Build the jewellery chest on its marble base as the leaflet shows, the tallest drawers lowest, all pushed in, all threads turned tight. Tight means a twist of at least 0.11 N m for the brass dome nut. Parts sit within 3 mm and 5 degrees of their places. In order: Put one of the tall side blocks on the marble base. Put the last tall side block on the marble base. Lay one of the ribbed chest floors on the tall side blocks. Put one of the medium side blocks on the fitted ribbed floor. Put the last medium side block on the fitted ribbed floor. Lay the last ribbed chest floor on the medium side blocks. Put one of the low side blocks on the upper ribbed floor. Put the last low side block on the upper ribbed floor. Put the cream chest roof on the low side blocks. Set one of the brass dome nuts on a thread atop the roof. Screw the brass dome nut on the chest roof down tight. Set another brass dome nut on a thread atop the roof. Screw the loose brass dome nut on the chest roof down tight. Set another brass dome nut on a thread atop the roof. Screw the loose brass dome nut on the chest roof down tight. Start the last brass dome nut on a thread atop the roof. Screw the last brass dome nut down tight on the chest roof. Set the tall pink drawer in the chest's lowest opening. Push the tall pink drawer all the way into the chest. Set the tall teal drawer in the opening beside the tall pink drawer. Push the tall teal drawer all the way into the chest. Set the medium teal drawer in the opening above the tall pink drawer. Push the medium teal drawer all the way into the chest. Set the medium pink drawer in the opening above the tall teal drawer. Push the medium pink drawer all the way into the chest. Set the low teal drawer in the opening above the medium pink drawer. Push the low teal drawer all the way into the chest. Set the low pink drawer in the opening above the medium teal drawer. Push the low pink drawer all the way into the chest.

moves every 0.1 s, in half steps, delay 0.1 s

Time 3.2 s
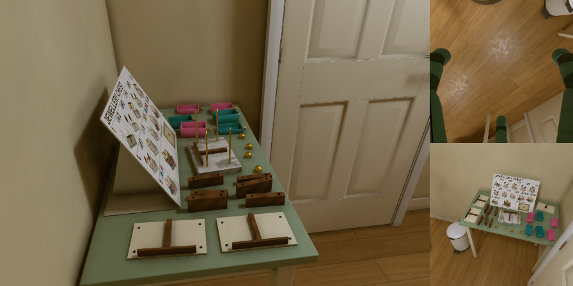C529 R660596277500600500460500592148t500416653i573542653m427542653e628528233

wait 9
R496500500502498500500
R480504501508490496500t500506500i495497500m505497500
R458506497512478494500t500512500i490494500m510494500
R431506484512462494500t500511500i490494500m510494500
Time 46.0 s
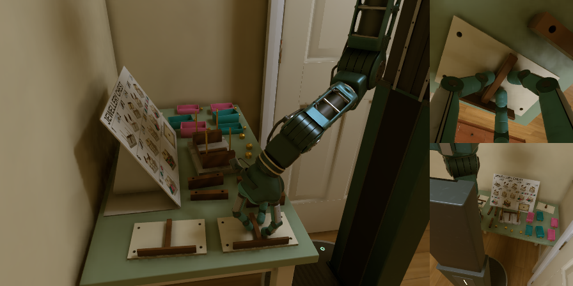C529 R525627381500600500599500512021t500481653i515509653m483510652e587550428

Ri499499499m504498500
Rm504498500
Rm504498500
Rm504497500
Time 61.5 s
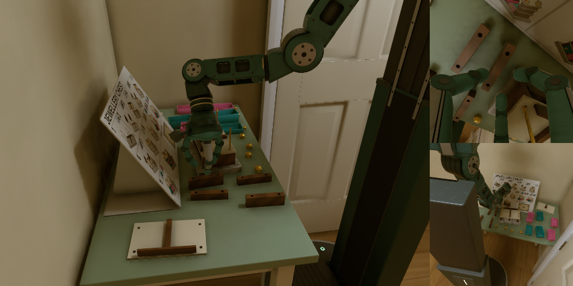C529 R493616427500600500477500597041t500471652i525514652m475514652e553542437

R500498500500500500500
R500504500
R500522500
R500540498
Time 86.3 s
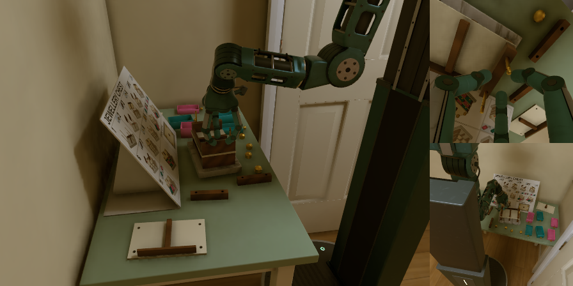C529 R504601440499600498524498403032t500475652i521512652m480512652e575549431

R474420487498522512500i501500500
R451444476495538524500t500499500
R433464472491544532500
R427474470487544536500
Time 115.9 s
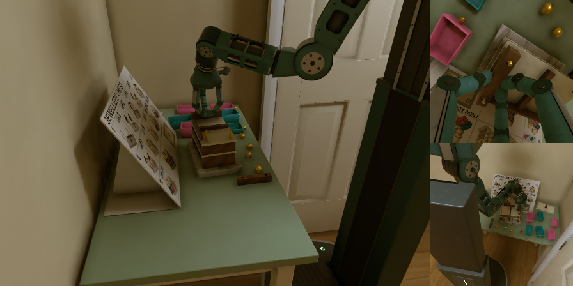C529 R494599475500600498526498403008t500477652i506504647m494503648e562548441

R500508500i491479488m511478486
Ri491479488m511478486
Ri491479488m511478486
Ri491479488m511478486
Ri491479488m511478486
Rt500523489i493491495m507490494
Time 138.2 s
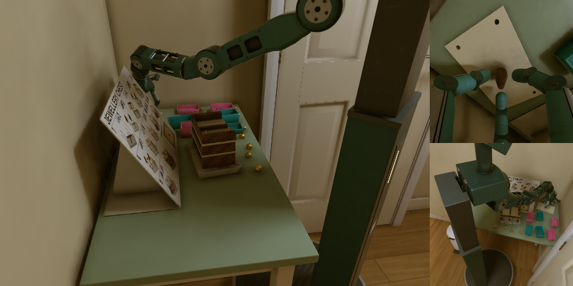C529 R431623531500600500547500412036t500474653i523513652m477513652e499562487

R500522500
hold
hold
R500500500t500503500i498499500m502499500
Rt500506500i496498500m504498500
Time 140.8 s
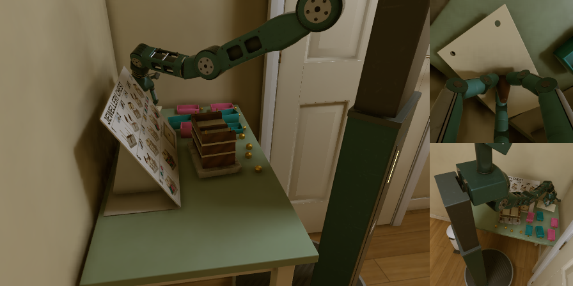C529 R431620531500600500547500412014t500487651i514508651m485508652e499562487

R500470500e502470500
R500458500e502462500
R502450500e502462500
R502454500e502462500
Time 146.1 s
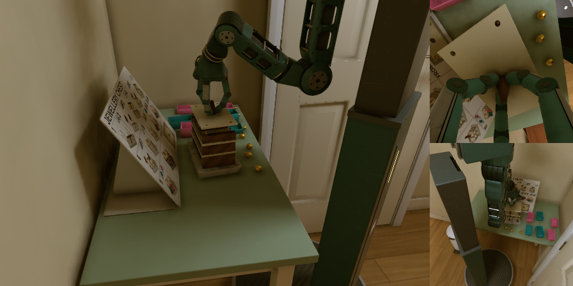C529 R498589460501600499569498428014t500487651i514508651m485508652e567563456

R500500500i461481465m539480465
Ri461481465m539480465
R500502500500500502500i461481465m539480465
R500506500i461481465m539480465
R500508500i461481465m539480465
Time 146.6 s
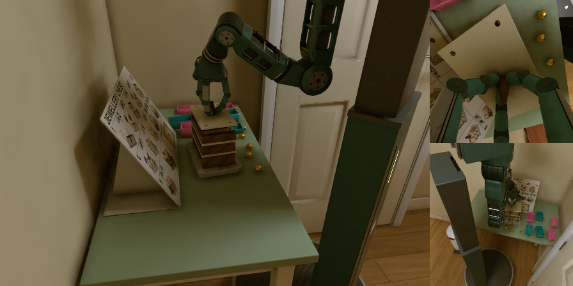C529 R498590460501600499569499428014t500487651i514508651m485508652e567563456

R500508500i461481465m539480465
R500508500i461481465m539480465
R500508500i461481465m539480465
R500508500i461481465m539480465
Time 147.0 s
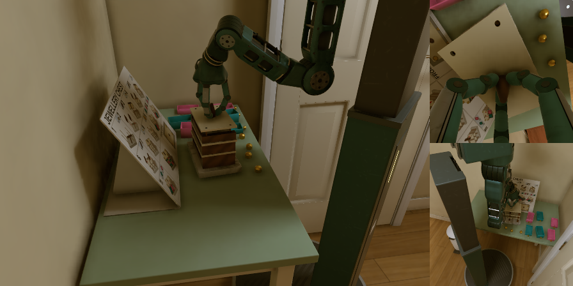C529 R498592460500600499569499428014t500487651i514508651m485508652e569563456

R500508500i461481465m539480465
R502508500i461481465m539480465
R502510500i461481465m539480465
R500510500i461481465m539480465
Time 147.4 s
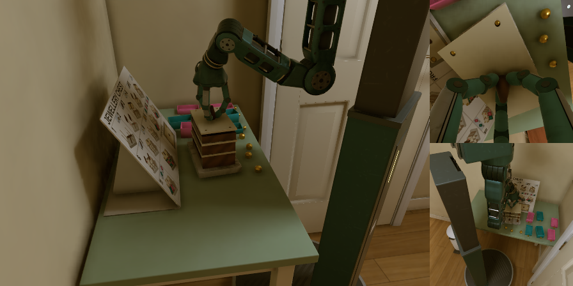C529 R498593460500600499569499428014t500487651i514508651m485508652e570563456

R500508500i461481465m539480465
R500504500500500502500i461481465m539480465
Ri461481465m539480465
Ri461481465m539480465
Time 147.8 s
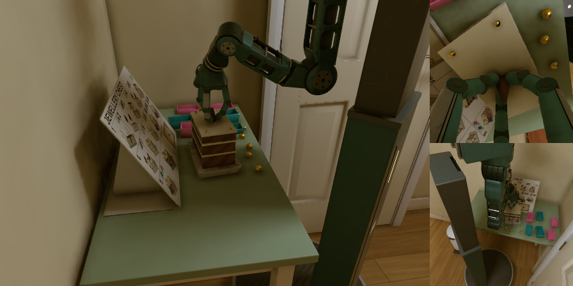C529 R498595460500600499569499428014t500487651i514508651m485508652e571563457

Ri461481465m539480465
Rt500522487i468485476m532484476
Rt500508496i488494494m512494494
Rt500499500i500500501m500500501
Rt500499500i501500500m499500500
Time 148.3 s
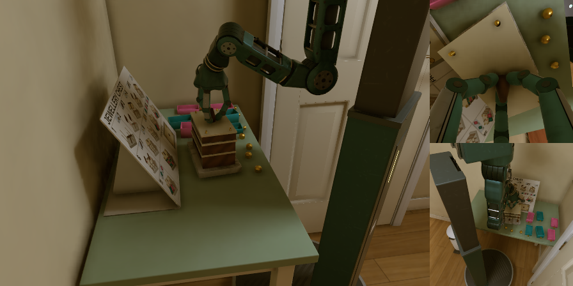C529 R498595460499600499569499428016t500486652i515509652m485509652e571563457

Rt500499499i501501499m499501499
Rt500499499i501501499m499501499
Rt500494500i504502500m496502500
Rt500492500i505503500m495503500
Rt500494501i504502501m497502501
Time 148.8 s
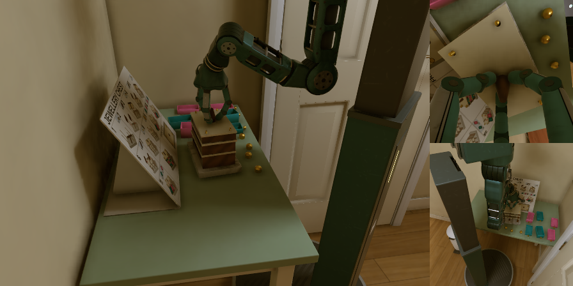C529 R498595460499600499569499428023t500482651i518510652m482510652e571563457

Ri501501500m499500500
R500496502
R500478500
R500454500t500497500i502501500m498501500
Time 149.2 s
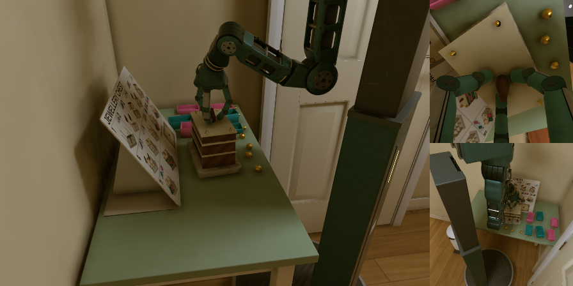C529 R498594461500600499569499428031t500476652i521512652m479512652e571563457

R502428506500504500500
R509420518500512498500t500498500
R531454541500528498500
R552498562500542498500
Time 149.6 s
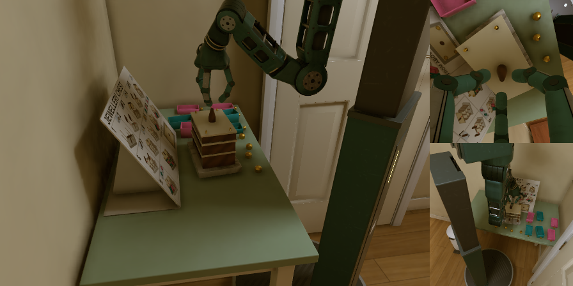C529 R499581462499600499566499425036t500474652i522513652m477513652e564563456

R572526562502548498500
R582536553502548500500
R585542543502550500500
R579546537502554498500
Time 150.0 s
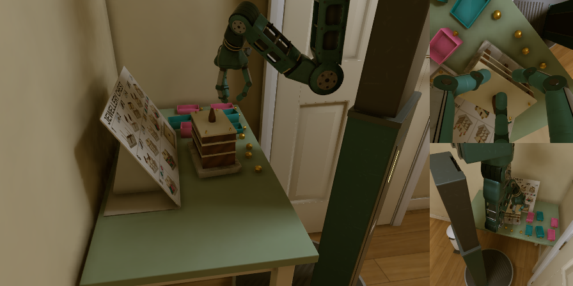C529 R515586475499600499534499406036t500474652i523513652m477513652e575563456

R561548534502554498500
R541550533502554498500
R515550535500556498500
R497550538500556500500
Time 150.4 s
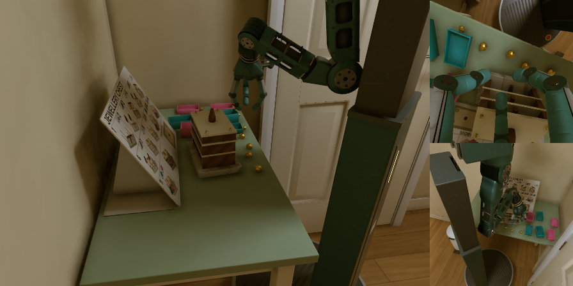C529 R527596483500600500495500400036t500474652i523513652m477513652e587561452

R485554542502556500500
R483558541502554498500
R489562538500548498500
R501564530500542500500
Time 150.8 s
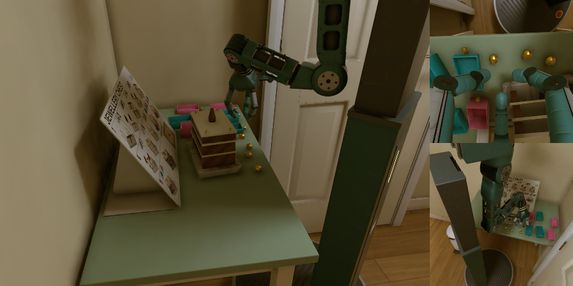C529 R524608491500600500455500411036t500474652i523513652m477513652e578563452

R505556518500528500500
R506540510502514500500
R502520504
hold
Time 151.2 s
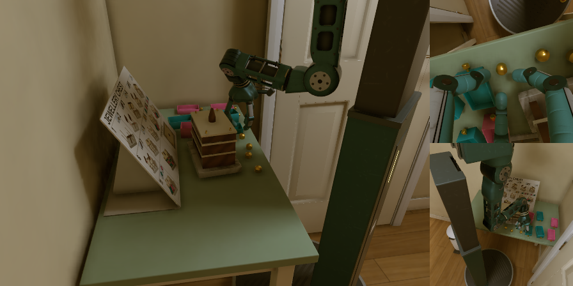C529 R525619495500600500440500420036t500474652i523513652m477513652e574563453

R500500498
hold
R500504500
R500522500
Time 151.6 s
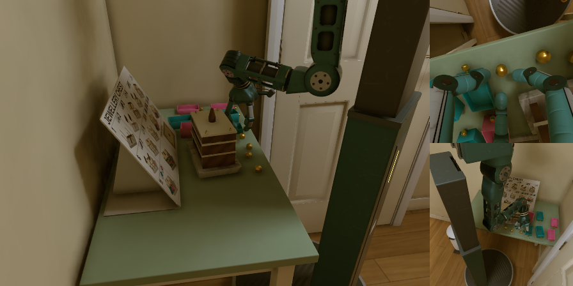C529 R525619495500600500440500420036t500474652i523513652m477513652e574563453

R500540500
R500546500
R498540500
R500524500
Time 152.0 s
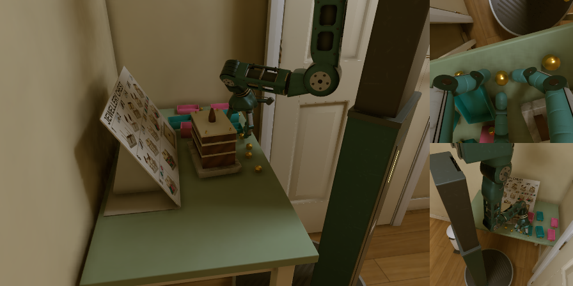C529 R525627495500600500440500420036t500474652i523513652m477513652e574563453

hold
hold
Rt500503500i498499500m502499500
Rt500505500i497498500m504498500
Rt500505500m504498500
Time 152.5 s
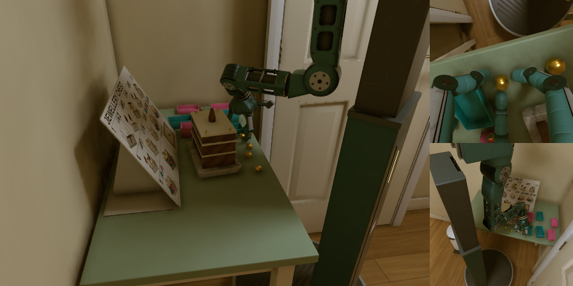C529 R525629495500600500440500420035t500474652i522513652m477513652e574563453

Rt500505500i497498500m504497500
Rt500505500i497498500m504497500
Rt500505500i497498500m504497500
Rt500505500i496498500m504497500
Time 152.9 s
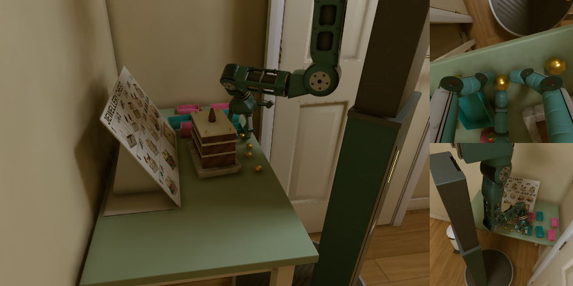C529 R525629495500600500440500420024t500481652i519511652m482510653e574563453

Rt500505500m505497500
Rt500501499i500500501m501499499
Rt500505497i494497497m507496496
Rt500510494i487493493m513493492
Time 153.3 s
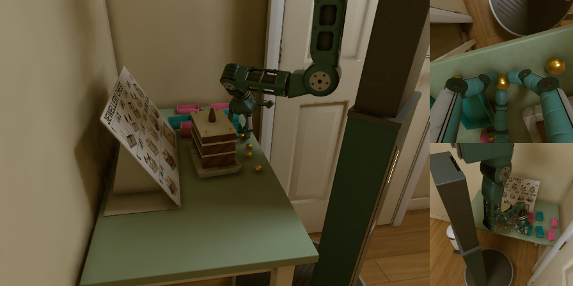C529 R525629495500600500440500420019t500484653i517510653m485509653e574563453

Rt500513493i483490490m517490490
R500498500t500512494i485491491
R500484500
R500468500t500509496i488493494m514492493
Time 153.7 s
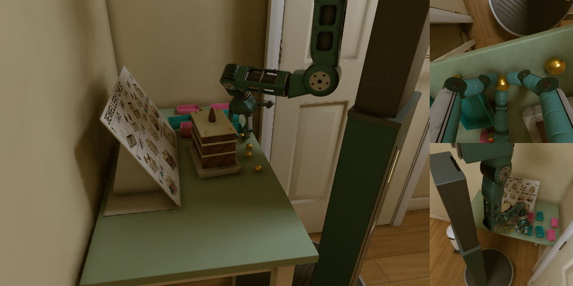C529 R525629495500600500440500420016t500486651i515509651m486508652e574563453

R500466498t500507497i491495495m511494494
R500472498
R500484500
Ri490494495
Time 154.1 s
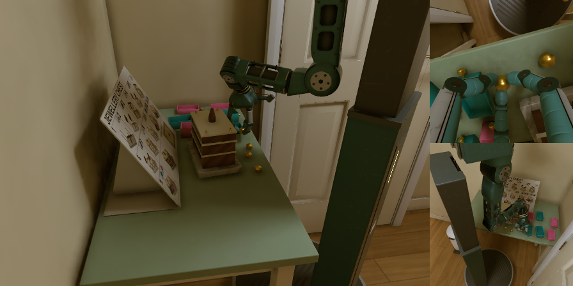C529 R525623495500600500440500420016t500485652i516509651m486508652e574563453

hold
hold
R498480508500496500500
R493460516500492500500
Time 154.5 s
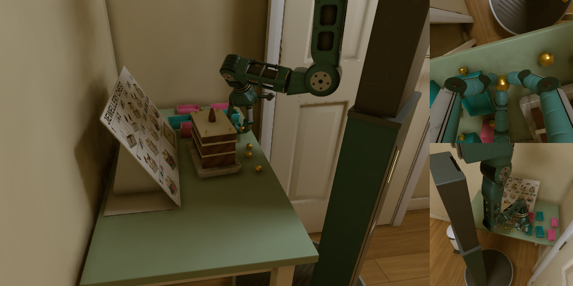C529 R525622495500600500441500420016t500485652i516509651m486508652e574563453

R485444532500482500500
R478438547498472500500
R472436561500462500500
R470438567500458500500t500509496i488493494m513493493
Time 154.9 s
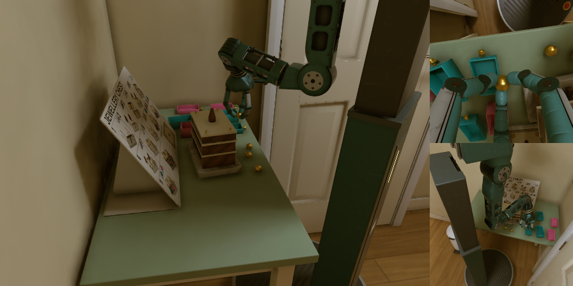C529 R521609503500600499454499411016t500485652i516509651m486508652e570563454

R474444565500458500500t500510495i487492493m514492492
R482456559502464500500t500512495i485492492m516491491
R491482542502476500500
R495506522500486500500t500511495
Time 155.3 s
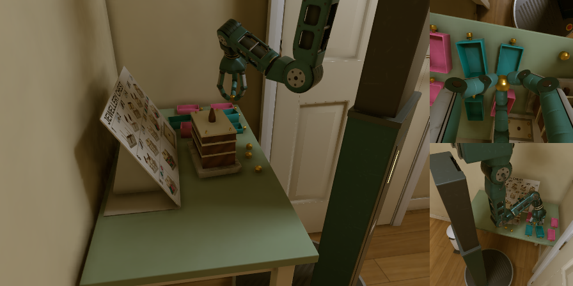C529 R516599516500600500480500402016t500486652i515509651m486508652e562563460

R500512508
R500504502
R500500500502500500500
hold
